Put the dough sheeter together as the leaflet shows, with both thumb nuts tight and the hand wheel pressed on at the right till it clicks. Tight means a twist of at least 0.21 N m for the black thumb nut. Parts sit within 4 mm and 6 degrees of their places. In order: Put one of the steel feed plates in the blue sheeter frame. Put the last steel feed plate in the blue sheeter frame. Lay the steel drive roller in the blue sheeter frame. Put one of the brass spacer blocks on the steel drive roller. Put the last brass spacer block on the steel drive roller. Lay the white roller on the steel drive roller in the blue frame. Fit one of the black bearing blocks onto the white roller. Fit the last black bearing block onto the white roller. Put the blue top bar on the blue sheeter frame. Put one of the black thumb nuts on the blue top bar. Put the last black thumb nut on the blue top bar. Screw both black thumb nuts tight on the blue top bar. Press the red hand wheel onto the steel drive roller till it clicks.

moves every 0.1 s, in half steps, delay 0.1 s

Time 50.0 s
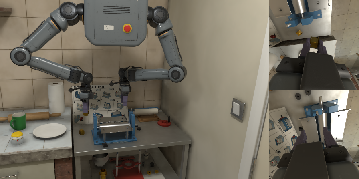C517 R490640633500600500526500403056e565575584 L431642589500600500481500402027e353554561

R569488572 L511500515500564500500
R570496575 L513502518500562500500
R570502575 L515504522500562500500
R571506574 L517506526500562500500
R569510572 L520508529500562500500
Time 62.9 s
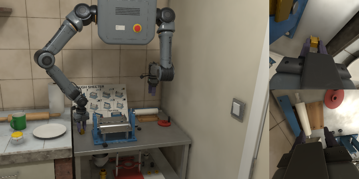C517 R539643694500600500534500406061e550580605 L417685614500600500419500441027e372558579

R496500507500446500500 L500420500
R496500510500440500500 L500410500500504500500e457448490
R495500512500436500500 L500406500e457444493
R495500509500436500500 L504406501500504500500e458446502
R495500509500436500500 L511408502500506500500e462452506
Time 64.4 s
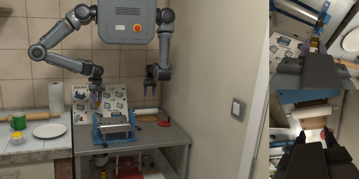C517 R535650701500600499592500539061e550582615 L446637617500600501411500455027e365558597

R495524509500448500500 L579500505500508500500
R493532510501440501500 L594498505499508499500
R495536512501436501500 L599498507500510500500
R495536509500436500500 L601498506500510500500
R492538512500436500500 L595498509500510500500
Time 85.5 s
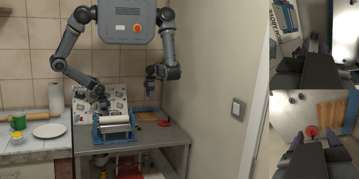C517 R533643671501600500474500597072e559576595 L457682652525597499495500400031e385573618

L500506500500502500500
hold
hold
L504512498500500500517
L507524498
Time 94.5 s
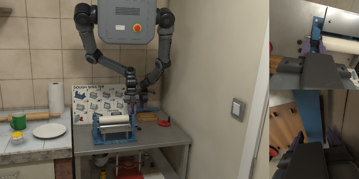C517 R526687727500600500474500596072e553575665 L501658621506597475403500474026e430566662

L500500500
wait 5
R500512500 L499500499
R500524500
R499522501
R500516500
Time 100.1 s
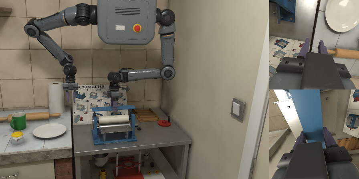C517 R470647616500600500474500597056e555583629 L395643632506597475403500474031e344521629

hold
hold
hold
R501502501
R503506500
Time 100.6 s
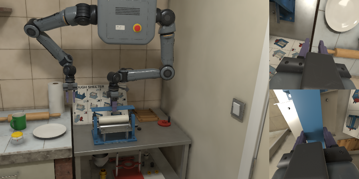C517 R470648616500600500474500597056e555583630 L396643632506597475403500474031e344521628

R503510500
R501510499
R500508500
R500508500499500501500
R500510500
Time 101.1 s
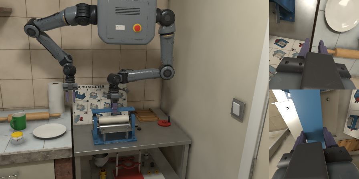C517 R470651616499600500474500597056e555583632 L396643632506597475403500474031e344521628

R501510501
R500508500
R499508499
R500508500
R500510500
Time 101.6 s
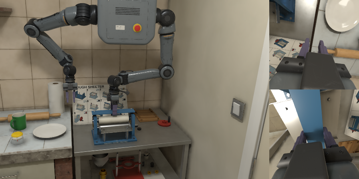C517 R470654616499600500474500597056e555583634 L396643632506597475403500474031e344521628

R500510500
R500508500
hold
R500500500
hold
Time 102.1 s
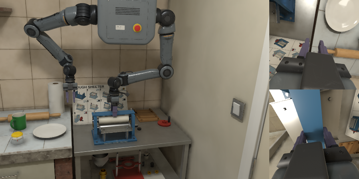C517 R471656616500600500474500597056e554583636 L396643632506597475403500474031e344521628

hold
R500500500500500500516
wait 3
R500500500
hold
R500496500 L500496500
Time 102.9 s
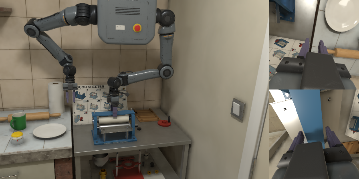C517 R471656616499600500474500597072e554583636 L396643632506597475403500474031e344521628

R500480500 L500484500
R500462500 L500470500
R499458499 L500466500
R500466500 L500470500
R501480501 L500484500
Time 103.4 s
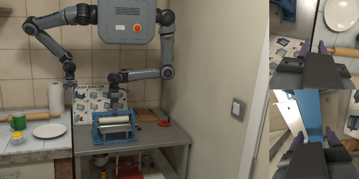C517 R470648616499600500474500597072e556583629 L396636632506597475403500474031e343517625

L500496500
hold
hold
hold
B493505500
B482513500
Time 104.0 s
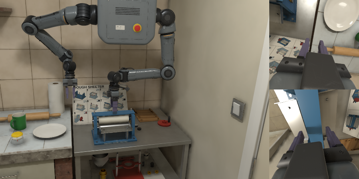C517 R470647616500600500474500597072e556583628 L396636631507597475403500474031e342517624

B471522500
B462529501
B456533501
B455534500
B457533500
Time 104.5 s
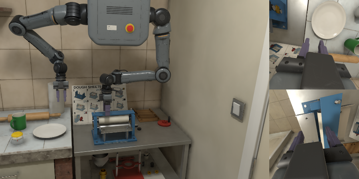C517 R457647592499600500474500597072e543583605 L382636608506597475403500474031e330517601

B463528500
B472521500
B484512500
hold
hold
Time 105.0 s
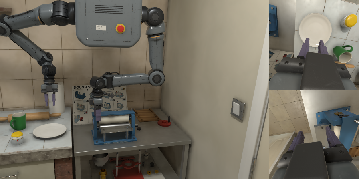C517 R449647578499600500474500597072e535583591 L374636593506597475403500474031e321517586

hold
hold
hold
hold
R515498522500504500474
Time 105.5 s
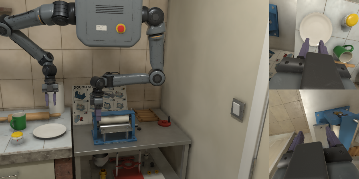C517 R450647579500600500474500597072e535583591 L375636594506597475403500474031e322517587

R530496544500508500500
R544494562500510500500
R550492573500512500500
R554492583500514500500
R556492584500516500500
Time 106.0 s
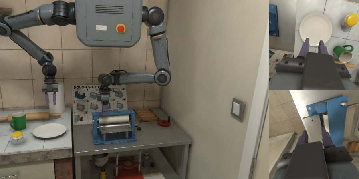C517 R461645596499600499484501599046e547580585 L375636594507597475403500474031e322517587

R556490587501516499500
R557490585501516499500
R557492585500518500500
R561494584501522499500
R563494582501526499500
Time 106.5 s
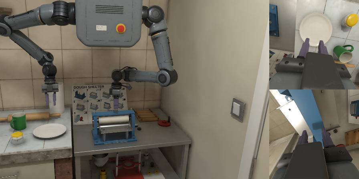C517 R478643619500600499501501600046e547578570 L375636594506597475403500474031e322517587

R566494582503530500500
R568496579503536500500
R571498576501542499500
R572504572500548500500
R572512566500552500500
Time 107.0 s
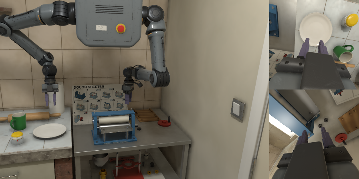C517 R498643640499600500537500593046e533578563 L374636594506597475403500474031e322517587

R570536554501552499500
R561562537501548499500
R546582512501538499500
R528592490500528500500
R517598475500522500500
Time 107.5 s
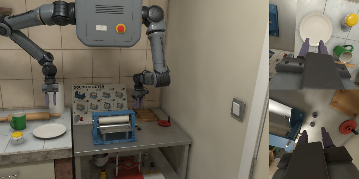C517 R513660647500600499570500572046e543579569 L375636594506597475403500474031e322517587

R509596470501518501500
R509588470503514500500
R506576473501510499500
R505560480500508500500
R502544486500506500500
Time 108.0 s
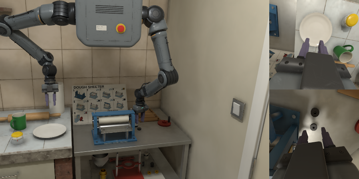C517 R515683640500600500578500562046e549578573 L375636594506597475403500474031e322517587

R500524492
hold
hold
hold
R501512499
R501524499500502503500
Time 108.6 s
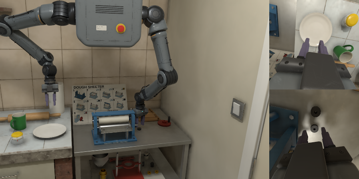C517 R515686639501600500579500561046e549579574 L375636594506597475403500474031e322517587

R499528501
R500526500500500500500
R500522500
R500516500
R500508500
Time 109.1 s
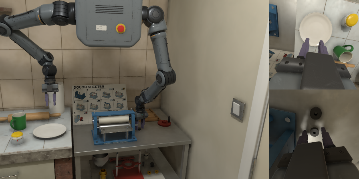C517 R515693639500600500579500561046e547580578 L375636594506597475403500474031e322517587

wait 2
R500500500500500500460
R500500500500500500460
R500500500500500500460
hold
R500500500500500500460
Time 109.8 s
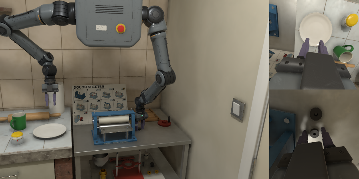C517 R515694639500600500579500561040e547580578 L375636594506597475403500474031e322517587

hold
R500496500
R500474500
R500446500
R501424499
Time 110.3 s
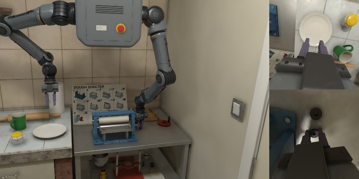C517 R515691639500600500579500561028e547579577 L374636594506597475403500474031e322517587

R500410500
R499400501
R497396500
R494394497
R486396495
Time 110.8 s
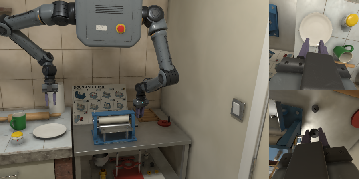C517 R515663639500600500579500561028e546575561 L375636594507597475403500474031e322517587

R466406487
R445418480
R424442473
R410464468
R402484464
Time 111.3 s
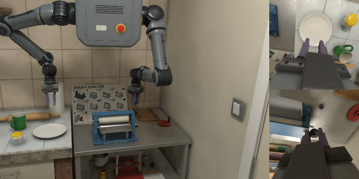C517 R501642634500600500579500561028e543574557 L375636594506597475403500474031e322517587

R397496462
R397500462
R397502462
R397504462
R397506462
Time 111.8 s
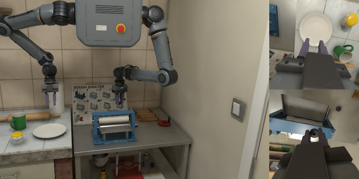C517 R474641623500600500579499561028e546579575 L375636594506597475403500474031e322517587

R398508463
R401512463
R409514465
R421514471
R438512478
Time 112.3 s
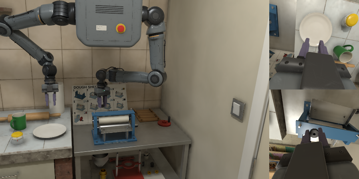C517 R447644614500600500579500561028e531583588 L375636594506597475403500474031e322517587

R455508483
R477504492
R494502497
hold
hold
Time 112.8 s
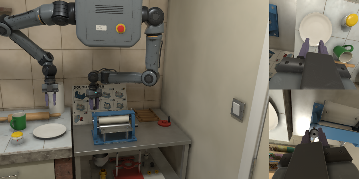C517 R439645611500600500579500561028e527583590 L375636594506597475403500474031e322517587

hold
R499504501
R499508501499500501500
R499510499
R500510500
R500510500
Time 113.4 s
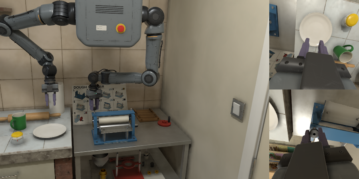C517 R439647611499600499579501561028e526583590 L375636594506597475403500474031e322517587

R501510501
R500510500
R500510500
R500510500
R500508500
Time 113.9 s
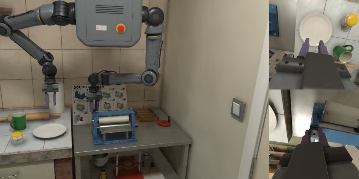C517 R439650611499600499579501561028e526583591 L375636594506597475403500474031e322517587

hold
hold
R500502500499500499515
R500502500499500499512
R500502500500500500500
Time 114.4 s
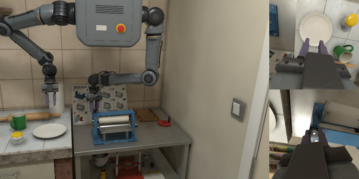C517 R439650611500600499579501561027e526583590 L375636594506597475403500474031e322517587

hold
hold
hold
R504488501
R513468507
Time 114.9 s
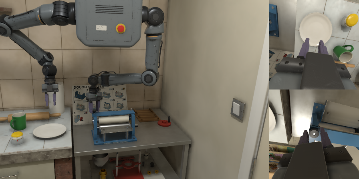C517 R439650611499600499579501561039e526583590 L375636594506597475403500474031e322517587

R532460519
R558468534
R578480545
R587486550
R590488553
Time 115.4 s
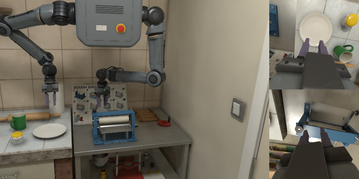C517 R456642621499600499579501561039e536582581 L375636594507597475403500474031e322517587

R591492554
R590498553
R590500553501500499500
R590508553
R587520553
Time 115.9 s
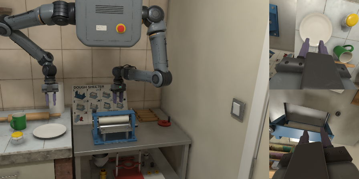C517 R481642635499600499579501561039e540579568 L375636594507597475403500474031e322517587

R580536549
R574554544
R565570538e522504532
R552582532e539504547
R542590525e542502549
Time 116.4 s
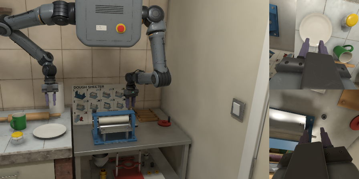C517 R500658647500600499579501561039e542580573 L375636594506597475403500474031e322517587

R533596520e534502548
R529592519503500500500e523502546
R526580516e513502542
R520566511
R516552509
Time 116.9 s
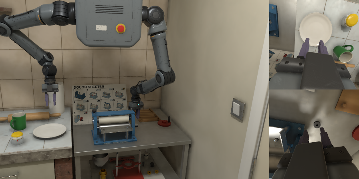C517 R508680651500600500579500561039e547580583 L375636594506597475403500474031e322517587

R510534507
hold
hold
hold
hold
R500512500500500500507
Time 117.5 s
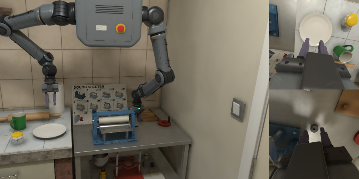C517 R510686652500600500579500561039e547581587 L375636594506597475403500474031e322517587

R500526500
R499530499
R499526499
R500522500
R503516500
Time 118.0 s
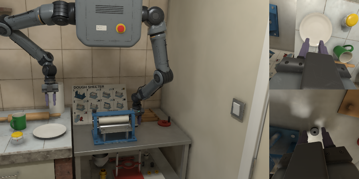C517 R510692652500600500579500561046e545581591 L375636594506597475403500474031e322517587

R500508500
R500502500
hold
hold
hold
R500500500500500500460 L500500500500500500514
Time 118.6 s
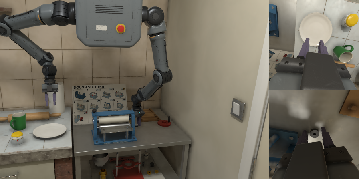C517 R510694652500600500579500561046e544581592 L375636594506597475403500474031e322517587

R500500500500500500460
R500500500500500500460
hold
hold
R500500500500500500465
hold
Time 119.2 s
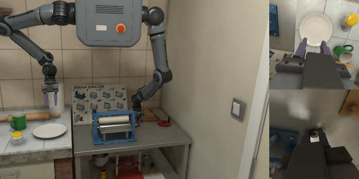C517 R510694652500600500579500561029e544581592 L375636594506597475403500474045e322517587

hold
R500496500 L501500501500502500500
R500478500 L509500502501516501500
R499456499499504499500 L517500505504532501500
R498440496499514499500 L529500507506544500500
R497430492499522501500 L532500510506554500500
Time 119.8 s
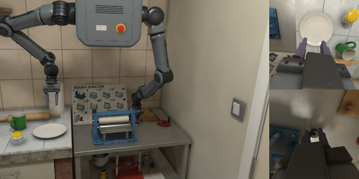C517 R510687652500600500581500559029e546581586 L377636595502597476400500490045e323520592

R498422490500528500500 L536500511506560500500
R498418490500532500500 L537502513507562498500
R494414489500534500500 L540500513507562498500e528526556
R494414486500536500500 L539500511506562497500e532524557
R492414485500540500500 L540500515506564497500
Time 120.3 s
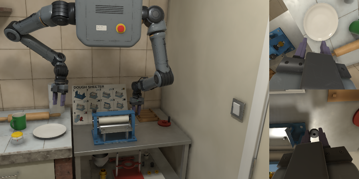C517 R508665649500600500594500534029e541579570 L388636598492598484412500547045e331527606

R491418483499544499500 L543502512506564497500
R491424481499548499500 L549502515505562494500
R491436478500552500500 L553504516504562493500
R488454472500554500500 L556506516504564493500
R489470471500554500500 L561506516503562494500
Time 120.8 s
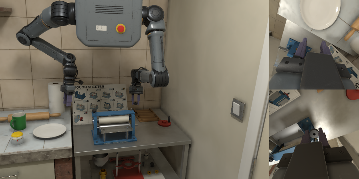C517 R506644643500600500599500489029e537576558 L401637602491599495455500589045e342534619

R486482471500554500500 L569508517503562494500e565522560
R486492468500554500500 L576510518501564493500
R486500468500552500500 L583512522501562493500
R486506468500548500500 L589514522498560493500
R487510469500542500500 L586514519498556493500
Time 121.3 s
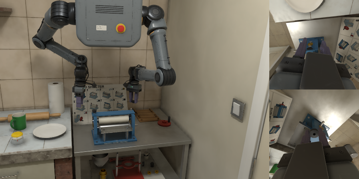C517 R502641635501600500581500442029e546573556 L421640607496600501513500599045e362541634

R487514469499538501500 L577512520500550494500
R487518469499530501500 L563510514498538496500
R488518475501522501500 L546508512498528496500
R494510486 L524504506
R498504496500504500500 L507500501500504500500
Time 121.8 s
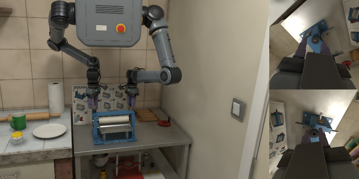C517 R499645627500600500561500421029e551571555 L439643611500600500549500587045e376543640

hold
hold
hold
R500502500 L500504500
R499504501 L499510501
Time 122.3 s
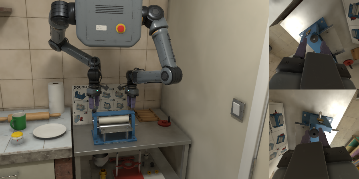C517 R499646627500600500561500421029e551572555 L439643611500600500550500587045e376543640

R497506500 L497512500
R499506499 L499512499
R500506500 L500512500
R501506501 L501510501
R500506500 L500510500
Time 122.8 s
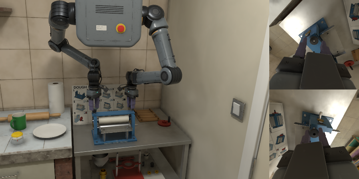C517 R499647627500600500561500421029e550572556 L439646611500600500550500587045e376544640

R500506500 L500512500
R500508500 L500512500
R500508500 L500510500
R500510500 L500510500
R500510500 L500510500
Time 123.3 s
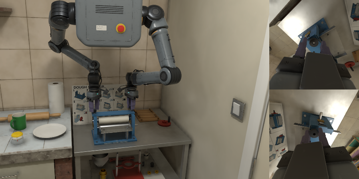C517 R499649627500600500561500421029e549572556 L439649611500600500550500587045e377545639

R500508500 L500510500
hold
R499502499
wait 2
L499500499500500500460
L499500499500500500460
L500500500500500500460
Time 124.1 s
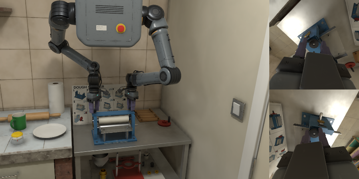C517 R499651627500600500561500421029e549572556 L439650611500600500550500587045e377546638

L500500500
hold
L499500499500500500467
hold
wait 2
R499500499499502501500 L500500500500502500500
